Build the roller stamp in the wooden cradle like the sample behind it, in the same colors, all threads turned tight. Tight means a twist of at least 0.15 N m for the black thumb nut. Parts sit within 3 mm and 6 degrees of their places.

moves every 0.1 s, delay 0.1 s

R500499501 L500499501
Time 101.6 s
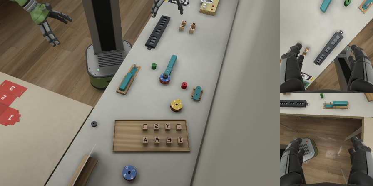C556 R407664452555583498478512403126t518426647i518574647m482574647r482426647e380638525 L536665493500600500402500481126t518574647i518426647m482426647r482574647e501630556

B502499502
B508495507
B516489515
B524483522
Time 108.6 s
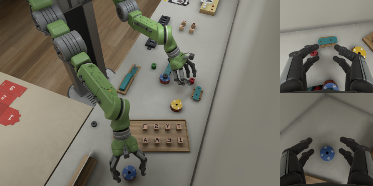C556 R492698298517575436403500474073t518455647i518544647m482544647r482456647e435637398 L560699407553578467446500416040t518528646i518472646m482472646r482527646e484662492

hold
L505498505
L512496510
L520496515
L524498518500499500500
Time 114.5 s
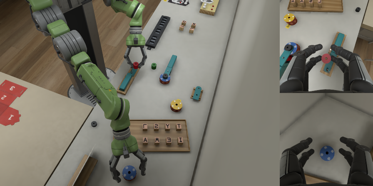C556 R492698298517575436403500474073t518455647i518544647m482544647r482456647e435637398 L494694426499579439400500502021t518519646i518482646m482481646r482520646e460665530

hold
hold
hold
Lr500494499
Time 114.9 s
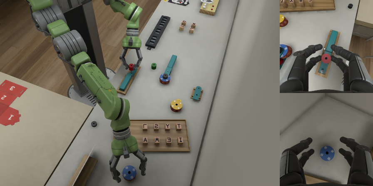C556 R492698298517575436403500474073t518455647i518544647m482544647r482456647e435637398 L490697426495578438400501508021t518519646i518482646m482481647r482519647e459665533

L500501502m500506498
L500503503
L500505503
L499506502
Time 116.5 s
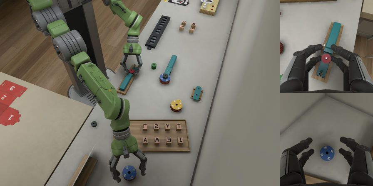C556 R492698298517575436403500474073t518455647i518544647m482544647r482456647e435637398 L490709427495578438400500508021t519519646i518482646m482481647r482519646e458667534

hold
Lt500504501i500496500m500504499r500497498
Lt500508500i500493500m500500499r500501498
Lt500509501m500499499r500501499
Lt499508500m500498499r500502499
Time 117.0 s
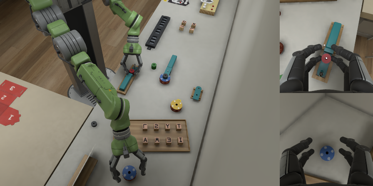C556 R492698298517575436403500474073t518455647i518544647m482544647r482456647e435637398 L490709427495578438400500508026t519521646i518479646m482481647r482520646e458667534

Lt499505501m500496500
Lt500499500m500496501r500503501
Lt500497500
Lr500503501
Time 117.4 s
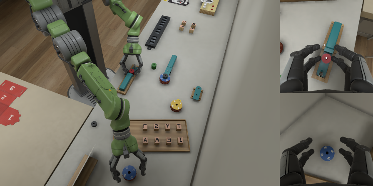C556 R492698298517575436403500474073t518455647i518544647m482544647r482456647e435637398 L490709427495578438400500508036t518527647i518475646m482477646r482523646e458667534

Lm500499500
R499501501 L499498501m500499500
R498508502 L499490501
R497516504 L501480500
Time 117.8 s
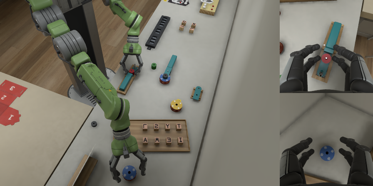C556 R492700298517575436403500474073t518455647i518544647m482544647r482456647e435637398 L490707427495578438400500508035t518526647i518475646m482475647r482525646e458667534

R497520504 L510469497
R498519502 L521463494500502500500
R499516501 L534467491500503500500
R500513501t500503500i500497500m500497500r500503500e501510498 L544475490500503500500e511497478
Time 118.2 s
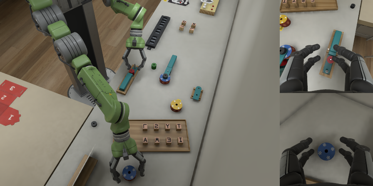C556 R491707299517575436403500474073t518455647i518544647m482544647r482456647e435640398 L496696425494578438400500510035t518526647i518475646m482475647r482525646e459665530

R500507501t500509500i500492500m500492500r500508500 L550481491500503500500
Rt500512500i500488500m500488500r500512500 L553485494500504501500
R500498501t500504499i500493499m500493499r500507499 L554488497500505500500
Rt500515497i500477495m500477495r500523495 L554491500499504500500
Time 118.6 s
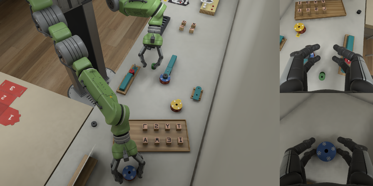C556 R491710298517575436403500474055t518465647i518536647m482536647r482464647e435642398 L516689422490578438401499515035t518526647i518475646m482475647r482525646e469662515

Rt500503500i500497500m500497500r500503500 L554493504499504500500
Rt500510499i500486498m500483497r500517497 L554495508500504500500
Rt500496502i500508502m500499501r500501501 L553496512500504499500
Rt500496501 L553497515499504499500
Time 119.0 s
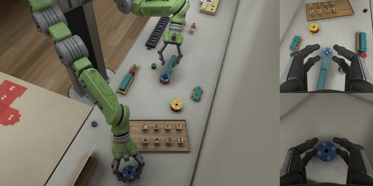C556 R492710298517575436403500474034t518473645i518523645m482533646r482467646e435642398 L539686424485577438402499522035t518526647i518475646m482475647r482525646e484659506

Rm500498500 L551499520499504499500
Rr500502500 L550500523499504500500
Rr500503499 L547501527500504500500
Rm500497499 L545502530500504499500
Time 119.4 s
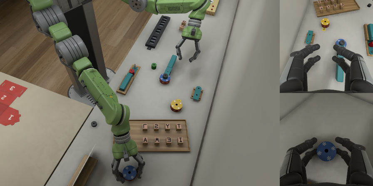C556 R492710299517575436403500474048t518468647i518532646m482534647r482466647e435642398 L560686432481576438404499528035t518526647i518475646m482475647r482525646e500653502

Rm500496499r500504499 L543504533499504499500
R498499501 L541506535499504500500
L537508537499503500500
Rm500496500r500504500 L533510536500503499500
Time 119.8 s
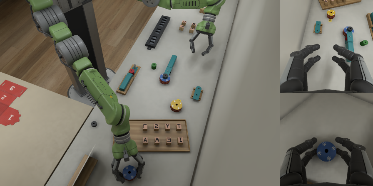C556 R492710299517575436403500474048t518468647i518532646m482534647r482466647e435642398 L578689445477575438406499534035t518526647i518475646m482475647r482525646e516647504

Rm500495500r500505500 L524512528500502499500
L515511518
L505507509
Rm500494499r500505499 L500502503
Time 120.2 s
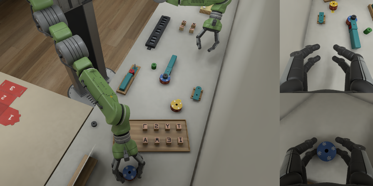C556 R492710299517575436403500474048t518468647i518532646m482534647r482467647e435642398 L587694456475575439407499537035t518526647i518475646m482475647r482525646e526643508

hold
Rr500506499
hold
Rm500494498
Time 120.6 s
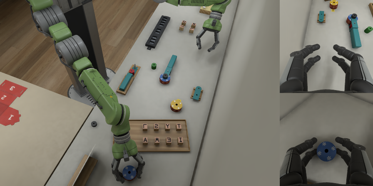C556 R492710299517575436403500474048t518468647i518532646m482533647r482467647e435642398 L587694456476575439407500536035t518526647i518475646m482475647r482525646e526644508

Rm500493498 L498499500
hold
Rr500507499 L498498499
hold
Rm500493499
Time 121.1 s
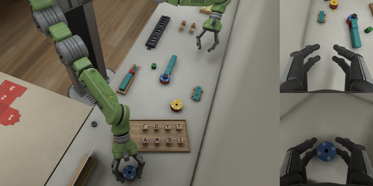C556 R492710299517575436403500474048t518468647i518532646m482533646r482467647e435642398 L587694456476575439407500536035t518526647i518475646m482475647r482525646e526644508

Rr500507498
R499494502r500508498e501492499 L498499501e502495499
R499484503m500492499
R499473511
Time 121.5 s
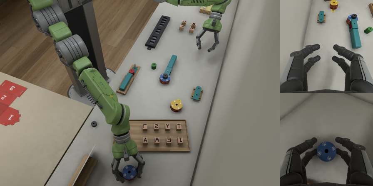C556 R492707299517574435403500474048t518468647i518532646m482533646r482467646e435640399 L587694456476575439407500536035t518526647i518475646m482475647r482525646e526642508

R498469525
R499467538500501500500m500491499
R500471548500502500500r500508499
R500478553500502500500
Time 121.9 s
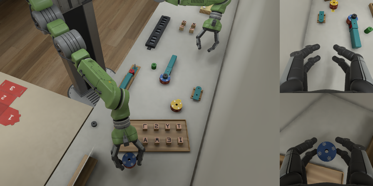C556 R492696310517574435403500475048t518468647i518532646m482533647r482467646e431643407 L587694456476575439407500536035t518526647i518475646m482475647r482525646e526643508

R500484556500502500500
R500488556501502500500m500491498
R501490556501503500500
R501492557m500490498r500509499
